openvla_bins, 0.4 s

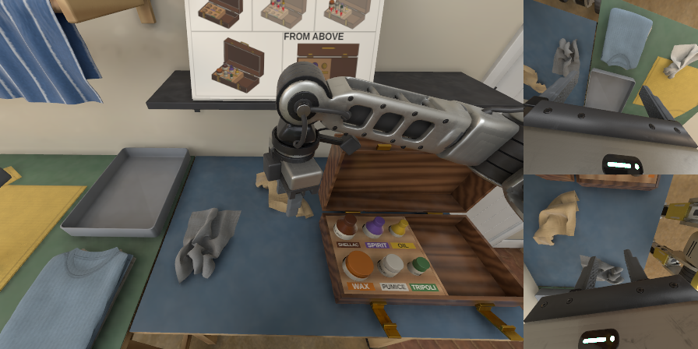R 49 48 398, 0 71 71, 26 68 -68, 47. L -385 3 245, 0 71 71, -100 2 -1, 110. Base. Head 0 45. Camera 558, 0 -71 -71

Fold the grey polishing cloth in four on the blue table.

128 139 139 128 128 128 108 128 139 139 128 128 128 255 128 128 128 128 128
